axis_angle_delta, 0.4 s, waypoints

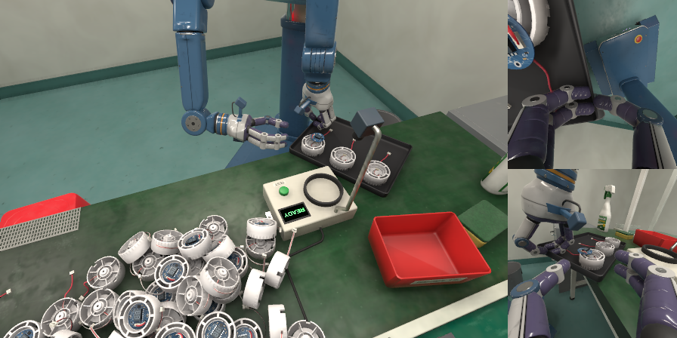R 476 153 55, -31 95 -9, 93 33 19, 65, tips 0 -42 146, 12 40 147, -12 40 147. L 340 209 11, -26 3 -97, -39 -92 8, 0, tips 0 10 130, 12 -9 131, -12 -4 129. Camera 987 343 527, -58 -32 -75, -45 89 -4

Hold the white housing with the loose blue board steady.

right position: 0.1 0.0 0.0; gripper: 6.2; thumb: 0.0 0.2 0.0; index: 0.0 -0.2 0.0; middle: 0.0 -0.2 0.0
left position: 0.0 -0.1 -0.1; rotation: -0.24 0.48 -0.85 0.8; gripper: 2.4; thumb: 0.0 1.2 0.1; index: 0.0 -1.1 -0.1; middle: 0.0 -1.4 0.1
